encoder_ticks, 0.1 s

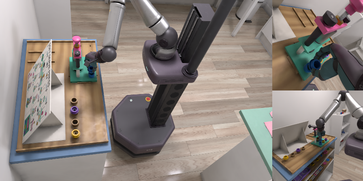R joints 35 55 63 123 -95 80 145, 449 1 99, 0 -1 -100, 47 -88 1, 27, tips 15 26 124, 24 66 125, 6 68 126, -10 43 56, -22 42 51. Torso joints 728. Base. Camera 546 880 1116, -25 -55 -79, -97 19 17
2446,2673,2765,3446,962,2962,3696,27,15,26,124,24,66,125,6,68,126,-10,43,56,-22,42,51,728,0,0,2048

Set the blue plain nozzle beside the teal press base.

2432,2681,2752,3446,952,2967,3710,12,15,43,120,23,60,123,6,59,122,-10,43,56,-21,41,51,728,0,0,2048
